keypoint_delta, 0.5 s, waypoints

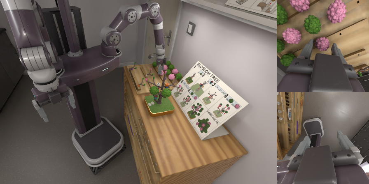R -282 432 375, 0 100 0, -71 0 -70, 94. L 236 639 1053, 19 98 -7, -36 0 -93, 64. Base. Camera 701, 4 65 76, 100 -6 0

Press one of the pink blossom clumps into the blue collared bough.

R500500500500500501500500501 L499519500504499500502499501
